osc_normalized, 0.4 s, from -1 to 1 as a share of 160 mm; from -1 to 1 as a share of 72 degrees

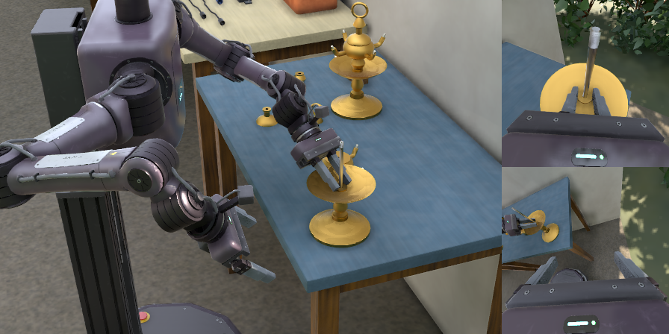R 294 -493 1064, 57 37 -73, 24 -93 -28, 110. L 485 -92 922, 50 -65 -57, -79 -61 0, 27. Base. Camera 307 -1537 1910, -1 84 -54, 100 -1 -4

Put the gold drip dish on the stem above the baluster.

[0.000, 0.000, 0.000, 0.000, 0.000, 0.000, -1.00, 0.000, -0.002, -0.048, 0.000, 0.000, 0.000, 0.32, 0.000, 0.000, 0.000]
